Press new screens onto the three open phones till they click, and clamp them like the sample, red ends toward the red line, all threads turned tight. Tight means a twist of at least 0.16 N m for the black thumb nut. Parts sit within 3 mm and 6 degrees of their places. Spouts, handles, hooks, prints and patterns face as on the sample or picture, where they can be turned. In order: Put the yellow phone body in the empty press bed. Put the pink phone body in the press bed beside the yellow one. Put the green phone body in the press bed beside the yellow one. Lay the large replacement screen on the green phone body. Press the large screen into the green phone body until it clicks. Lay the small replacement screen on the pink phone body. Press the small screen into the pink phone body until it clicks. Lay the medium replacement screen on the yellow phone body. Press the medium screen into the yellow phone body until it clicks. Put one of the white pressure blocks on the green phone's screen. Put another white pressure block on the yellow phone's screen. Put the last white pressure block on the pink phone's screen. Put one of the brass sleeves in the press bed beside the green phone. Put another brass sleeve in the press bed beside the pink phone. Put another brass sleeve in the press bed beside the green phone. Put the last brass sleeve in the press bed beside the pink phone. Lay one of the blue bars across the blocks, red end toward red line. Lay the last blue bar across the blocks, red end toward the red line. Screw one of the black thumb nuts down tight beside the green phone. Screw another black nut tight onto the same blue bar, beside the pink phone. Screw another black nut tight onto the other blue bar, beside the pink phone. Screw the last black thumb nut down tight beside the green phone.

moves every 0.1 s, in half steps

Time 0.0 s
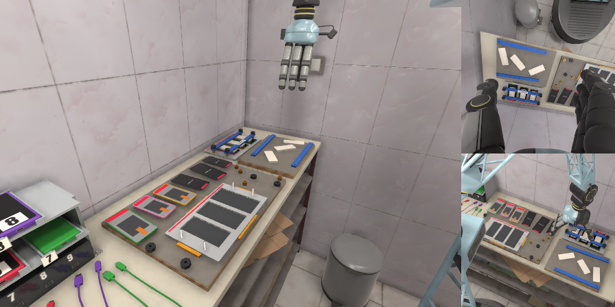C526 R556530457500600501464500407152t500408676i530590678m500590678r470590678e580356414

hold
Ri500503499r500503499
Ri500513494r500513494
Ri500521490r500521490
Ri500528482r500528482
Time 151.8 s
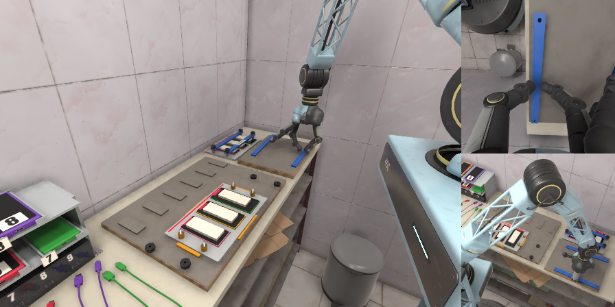C526 R576599472500600499414500552008t500483676i530625657m500515678r470622659e582431414

hold
R503500499
R501500498t500501500m500498500r500502498
Rt500504500m500495500
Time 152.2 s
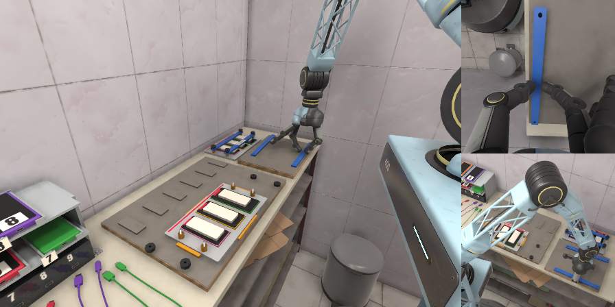C526 R577600472500600500414500552008t500483676i530625657m500515678r470622659e582431415

hold
Rt500504500m500495500r500503497
Rt500505500m500495500
hold
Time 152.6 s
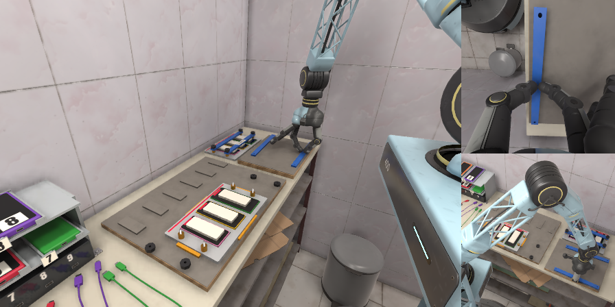C526 R577600472500600500414500552000t500487676i530625657m500510678r470621660e582431414

Rt500501500m500498499
Rt500504498i500498502m500492496r500502498
Rt500508497i500493506m500486494r500498501
Rt500510496m500483493r500494505
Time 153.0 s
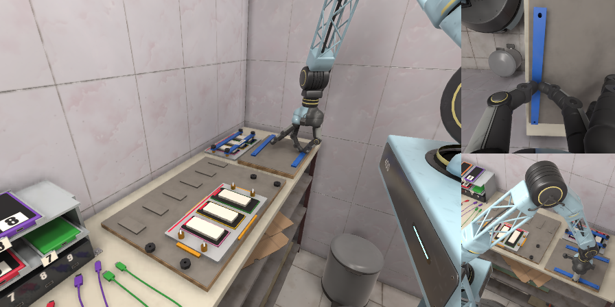C526 R577600472500600500414500552000t500488676i530621660m500509678r470618663e582431414

Ri500493506r500493505
Ri500492506r500494504
Ri500492506r500495503
Ri500492506r500493505
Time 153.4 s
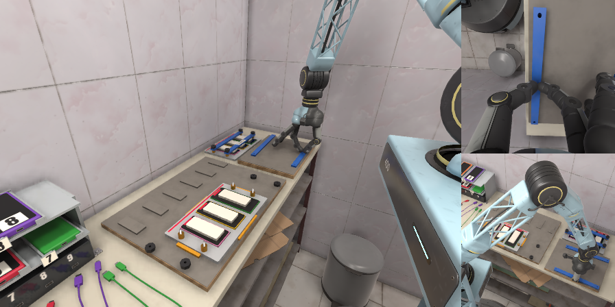C526 R576600472500600500414500552000t500488676i530612667m500508679r470610668e582431414

Ri500492505r500492505
R501500498t500512495m500481491
R500486500t500515493i500498501m500476488r500499501
R500474500i500496502m500476487r500499500
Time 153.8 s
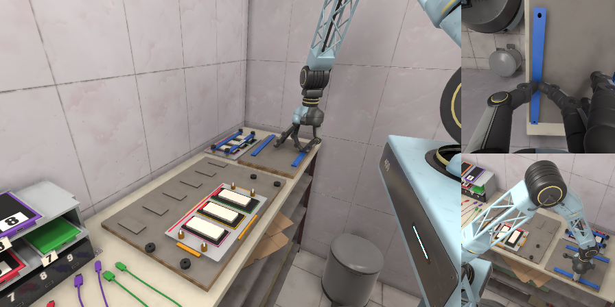C526 R577599472500600500414500552000t500488676i530606671m500508679r470605672e582431414

R500474500i500495503
Rr500502498
Ri500496502
hold
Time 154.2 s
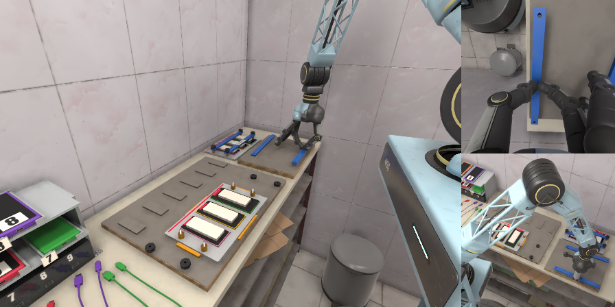C526 R577596472500600500414500552000t500488676i530600674m500508679r470601675e583429412

R500494500
R497478498i500498501
R491458489
R470454459
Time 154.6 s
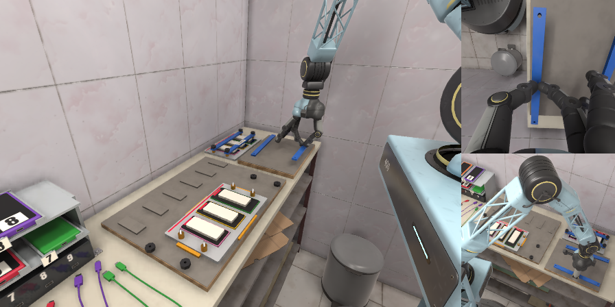C526 R576592471500600500414500552000t500488676i530599675m500508679r470601674e583426409

R447464429
R428480404
R422490395
R421498394
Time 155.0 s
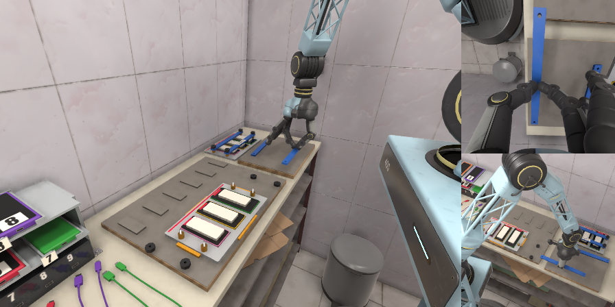C526 R561587451500600500414500552000t500488676i530598675m500508679r470601674e575418398

R419500392
R420500391
R422498392
R420498394
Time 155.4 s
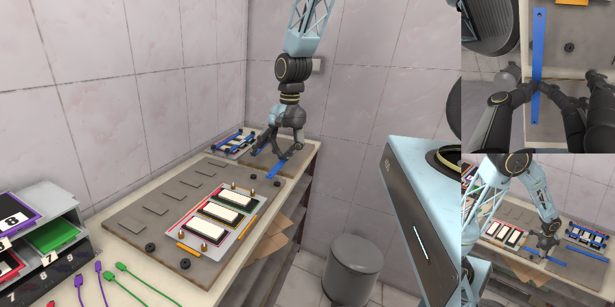C526 R544588429500600500414500552000t500488676i530598675m500508679r470601674e565413386

R420498394
R422500395
R425500397
R426500400498500499500
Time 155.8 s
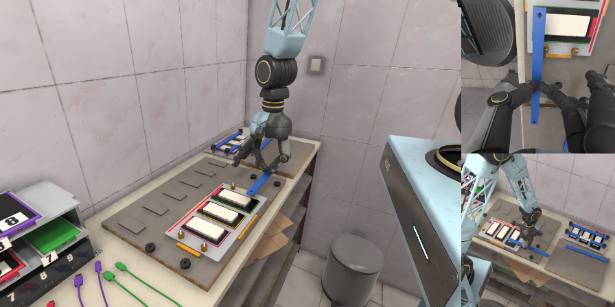C526 R528588407500600500414500552000t500488676i530598675m500508679r470601674e554411374

R424498399e463494448
R424498396e476496461
R424498396e480498469
R424500399e470500462
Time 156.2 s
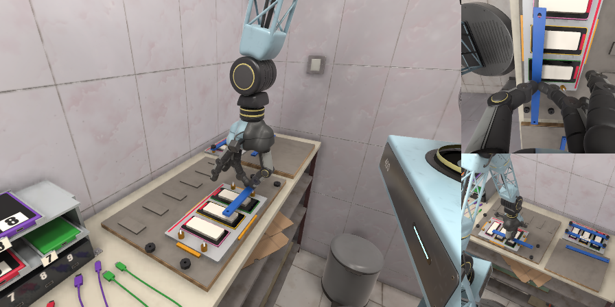C526 R513587386500600500414500552000t500488676i530598675m500508679r470601674e547410364

R428504404e461504454
R443510424e460508463
R463516448e464512478
R481514475e477510494
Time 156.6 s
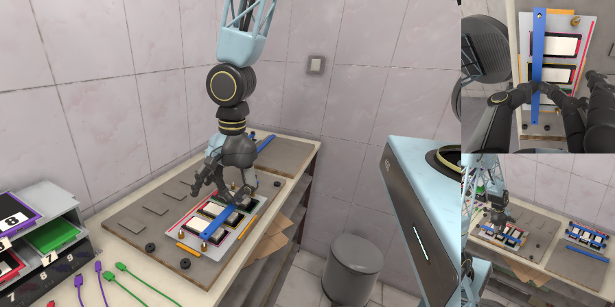C526 R502590372501600500414501552000t500488676i530598675m500508679r470601674e538412356

Re493506503
hold
hold
R500500500
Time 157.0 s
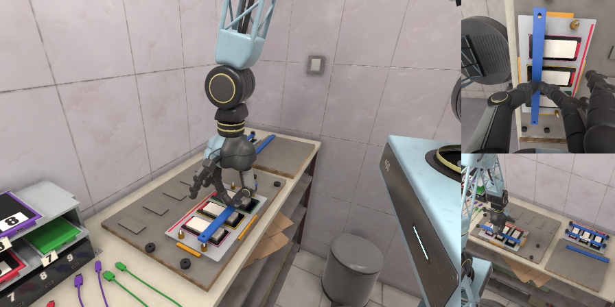C526 R502590371500600499414500552000t500488676i530598675m500508679r470601674e537412356

R499502502
R499506504
R499510504
R501510503
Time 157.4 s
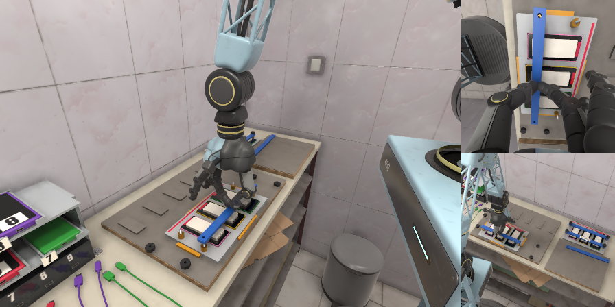C526 R502592372500600499414500552000t500488676i530598675m500508679r470601674e536413357

R500508500
R500508500502500501500
R500510500
R500510500
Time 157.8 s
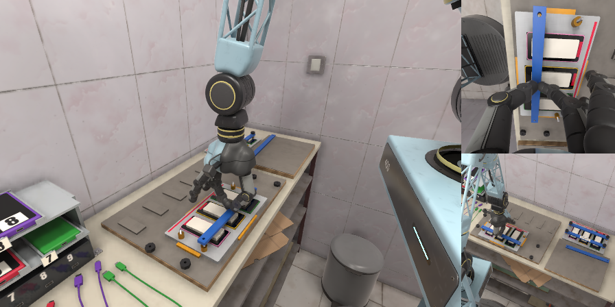C526 R502594372500600500414500552000t500488676i530598675m500508679r470601674e534415357

R500510500
R500510500i500499500m500476487r500506497
Rt500512494i500504498m500481490r500510494
R500502500t500504497i500515491m500493495r500515489
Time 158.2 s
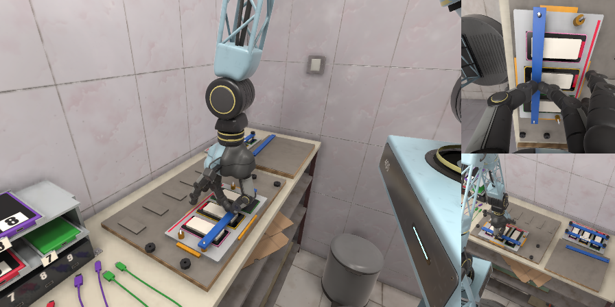C526 R502596372500600500414500552000t500488676i530599675m500508679r470607671e532416358

Rt500497500i500517490m500504499r500518486
Rt500495500i500516489m500507500
Ri500514489r500510492
Ri500511491
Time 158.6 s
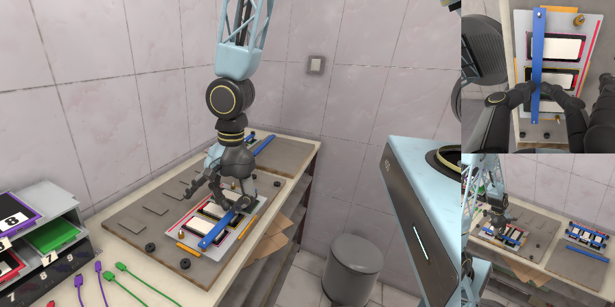C526 R502596372500600500414500552006t500484676i530619662m500514678r470624658e532416358

Rm500501500
hold
hold
R504480512i500501499
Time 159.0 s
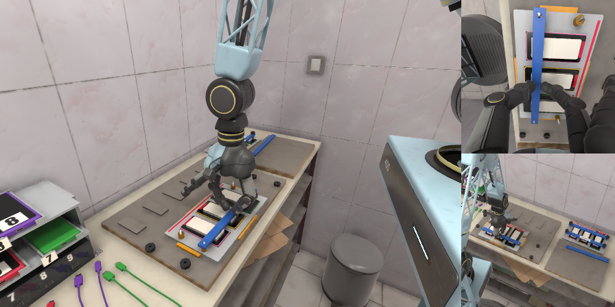C526 R502596372500600500414500552008t500483676i530624658m500514678r470625657e532416358

R509462526500502500500
R513462541500514500500
R518480551498530499500
R523494572499550497500
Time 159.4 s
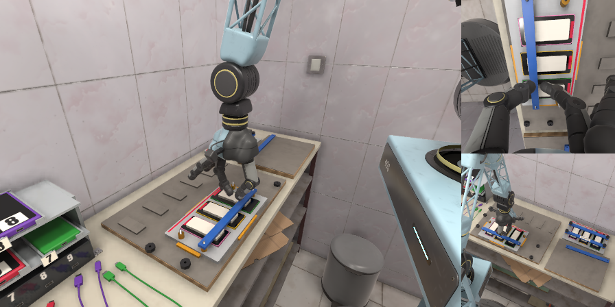C526 R504589379500600500420500560008t500483676i530625657m500514678r470625657e540412360

R531498592501566498500
R536500610500580500500
R538500621500588500500
R540500628500590500500
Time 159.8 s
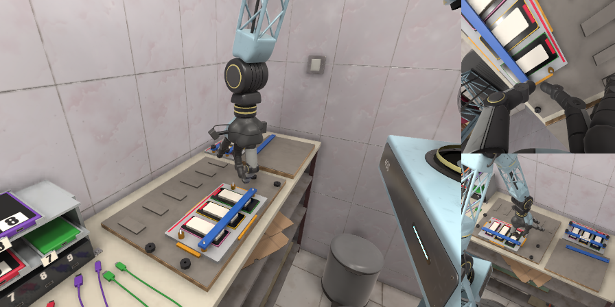C526 R512589404500600499470501595008t500483676i530625657m500514678r470625657e542414368

R539500627503590499500e504518544
R540500625503590499500
R541500626503590499500
R541500626501590498500
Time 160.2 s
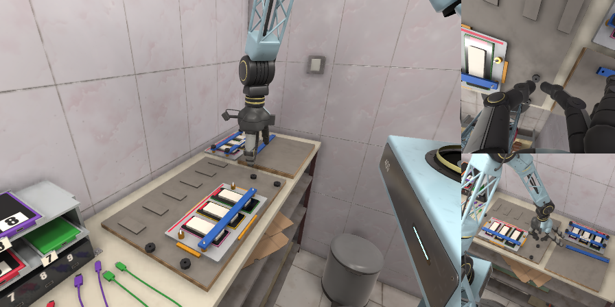C526 R521589430500600499534501594008t500483676i530625657m500514678r470625657e542418377

R539500627501592498500
R539500627501592498500
R540500625503590499500
R541500626503590499500
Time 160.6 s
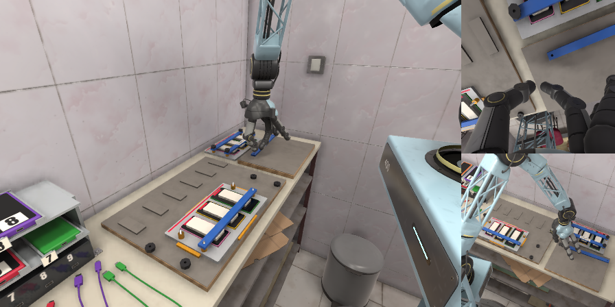C526 R529589456500600499585501553008t500483676i530625657m500514678r470625657e537427386

R540500628503590499500
R539500627501590498500
R540502625501588498500
R537502616503582499500
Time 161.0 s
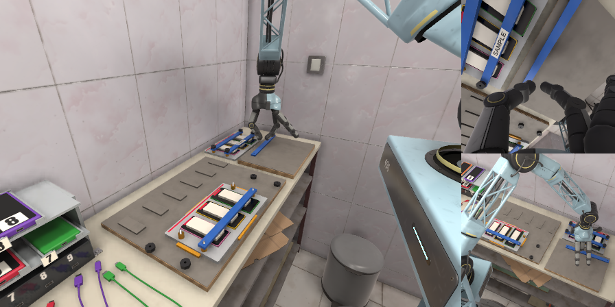C526 R537589482500600499600500492008t500483676i530625657m500514678r470625657e532440397

R533502603503574499500
R527502580503558499500
R519506560503542499500
R515516545503522499500
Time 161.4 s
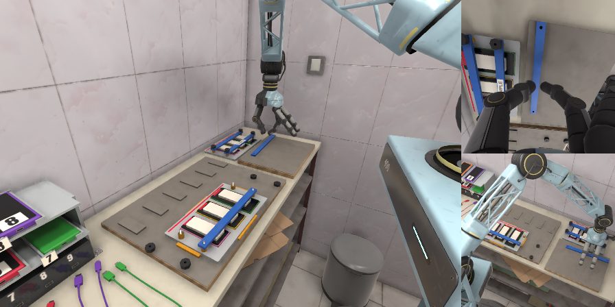C526 R542590498500600500589500455008t500483676i530625657m500514678r470625657e529451406

R512522535502508501500
R507520522
hold
hold
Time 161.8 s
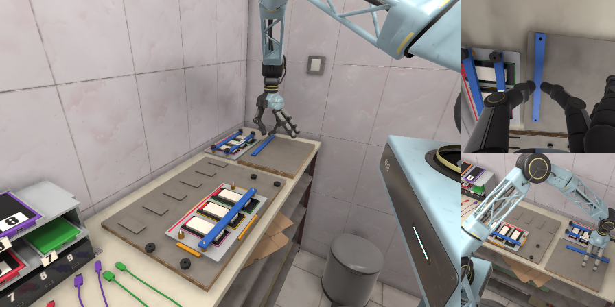C526 R543593502499600500589500453008t500483676i530625657m500514678r470625657e530455410

hold
R492512480
R485524463
R482534459501502498500
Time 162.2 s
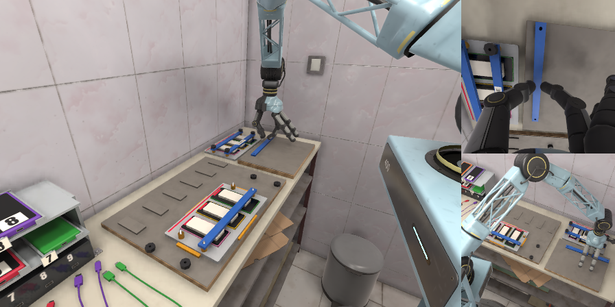C526 R541596497499600500589501453008t500483676i530625657m500514678r470625657e529455408

R488534472
R493524485
hold
hold
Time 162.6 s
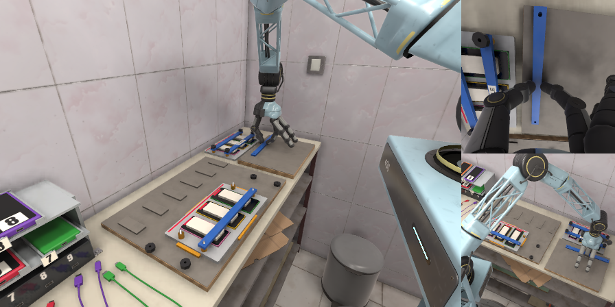C526 R540600494500600501588500453008t500483676i530625657m500514678r470625657e527456407

Rt500502500m500498500
Rt500505500m500495500
Rm500495500
Rt500505500m500495500
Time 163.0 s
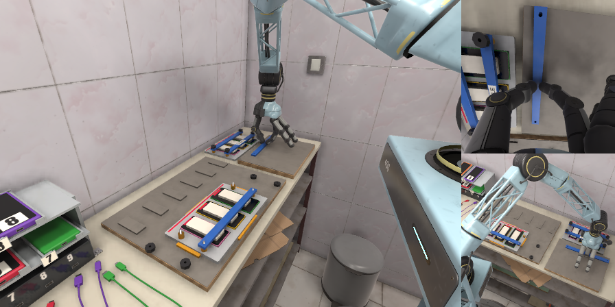C526 R540600494500600501588500453001t500487676i530625657m500511678r470625657e527456408

Rt500503500m500498500
Rt500506498i500497502m500491496r500498501
Rt500511495i500493506m500482492r500495504
Rt500515493i500493506m500476488r500492507
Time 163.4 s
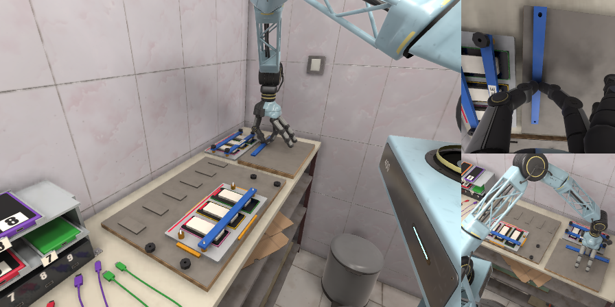C526 R540600494500600501588500453000t500489676i530622659m500509678r470622659e527456407

Ri500492506m500476488r500492506
R500496500i500492506r500492506
R501478498i500492506r500492506
R497454493i500492505r500492505
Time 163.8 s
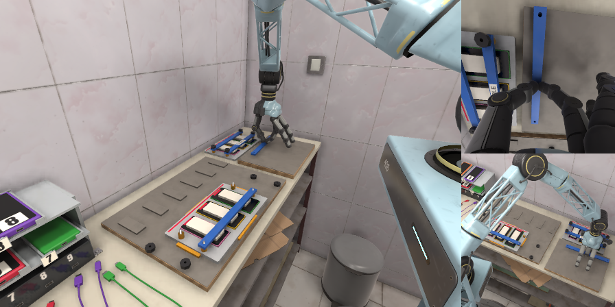C526 R540598494500600500588500453000t500489676i530612667m500509678r470612667e527455407

R483436464i500492505r500492505
R467436431i500492505r500492505
R452458401i500492505r500492505
R447482390498496499500i500492504r500492504
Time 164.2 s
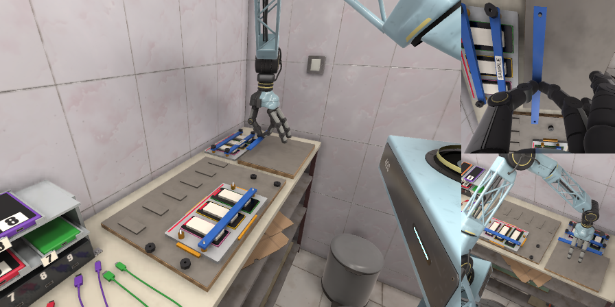C526 R533587479500600501588501453000t500489676i530602673m500509678r470603673e525443395

R458498410498482499500i500493504r500495503
R471500436498464499500
R474500443497444501500i500496502r500497501
R466500430497426501500r500498500
